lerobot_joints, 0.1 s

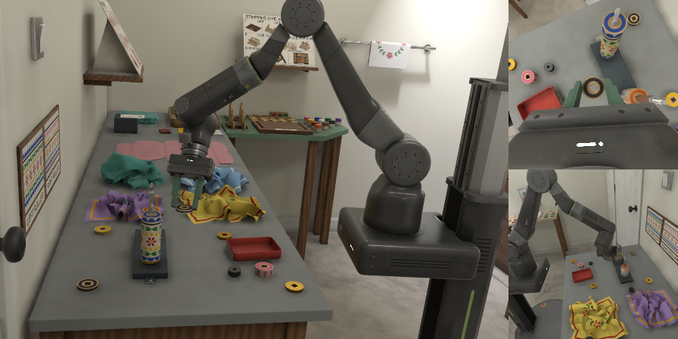R joints 6 48 78 40 58 72, 599 13 132, 10 54 -84, 98 -19 0, 43. Torso joints 482. Base. Camera 530 1231 592, -8 -96 -28, -100 6 8
{"j1.pos": 6.2, "j2.pos": 48.1, "j3.pos": 78.0, "j4.pos": 39.8, "j5.pos": 57.9, "j6.pos": 71.9, "grip.pos": 39, "t1.pos": 482.1, "forward.pos": 0.0, "left.pos": 0.0, "turn_left.pos": 0.0}

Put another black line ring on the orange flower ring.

{"j1.pos": 6.9, "j2.pos": 45.4, "j3.pos": 74.4, "j4.pos": 38.1, "j5.pos": 60.6, "j6.pos": 79.8, "grip.pos": 30, "t1.pos": 482.1, "forward.pos": 0.0, "left.pos": 0.0, "turn_left.pos": 0.0}
